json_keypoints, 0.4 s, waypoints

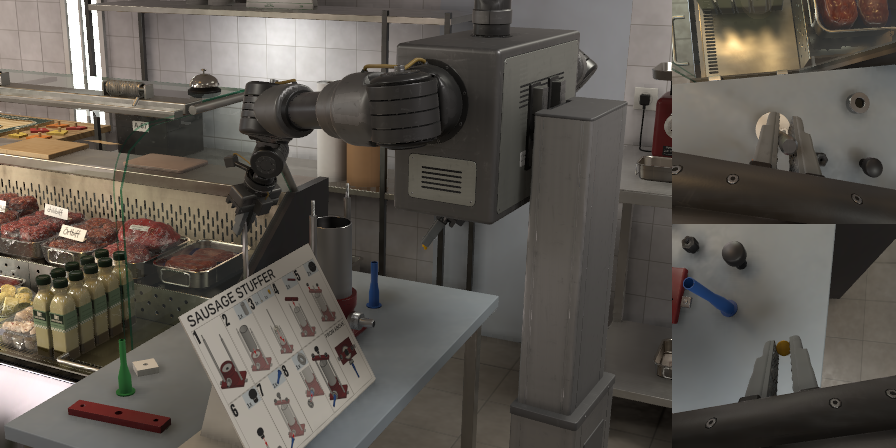R 404 -482 136, 50 22 -84, 40 -92 0, 14. L 674 -102 222, 49 -12 -87, -23 -97 0, 12. Base. Camera -587 1459 842, 52 -80 -29, -84 -54 0
{"right": {"points": [344.4, -508.8, 236.6, 397.3, -466.7, 136.0, 411.0, -497.9, 135.9]}, "left": {"points": [615.7, -87.7, 325.9, 670.4, -117.0, 222.0, 677.6, -86.2, 221.9]}, "base": [0.0, 0.0, 0.000]}

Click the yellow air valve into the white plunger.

{"right": {"points": [343.8, -508.6, 237.1, 399.6, -472.8, 136.5, 407.8, -491.5, 136.5]}, "left": {"points": [615.5, -87.4, 326.2, 668.2, -125.4, 222.2, 679.5, -77.1, 222.2]}}
